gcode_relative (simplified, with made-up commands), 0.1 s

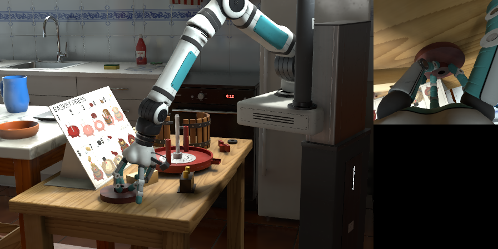R 315 566 27, 24 18 -95, 76 57 30, 38, tips 0 2 142, 111 -36 130, 23 29 146, -30 30 148, -25 -9 108. Base. Camera -782 1650 578, 61 -76 -23, -78 -62 -2

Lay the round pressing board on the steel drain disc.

G91 G1 X-1.2 Y1.9 Z8.7 A0.0 B0.0 C0.0 S21.7
